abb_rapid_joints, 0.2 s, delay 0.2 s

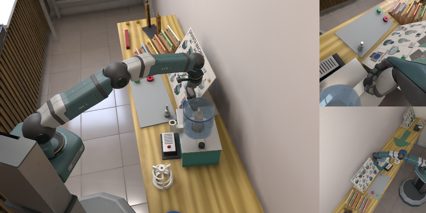R joints 43 66 43 69 -75, 515 -471 959, -50 -32 -80, 69 41 -60, 20, tips 14 28 125, 24 62 126, 6 64 126. Torso joints 692. Base. Camera -386 -654 1954, 63 25 -74, 31 -95 -6
MoveAbsJ [43.5,66.2,43.4,69.2,-74.8], vmax, fine, tool0;
g_MoveTo 19.8;
Set_thumb [14.0,28.3,124.5];
Set_index [24.1,61.9,126.0];
Set_middle [6.1,64.4,125.9];
Set_torso [692.1];
Set_base [0.0,0.0,0.0];

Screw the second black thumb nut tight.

MoveAbsJ [43.0,57.0,61.1,61.7,-128.0], vmax, fine, tool0;
g_MoveTo 24.3;
Set_thumb [15.0,27.3,124.5];
Set_index [24.1,66.7,125.5];
Set_middle [6.1,66.3,125.9];
Set_base [-0.1,0.0,0.0];
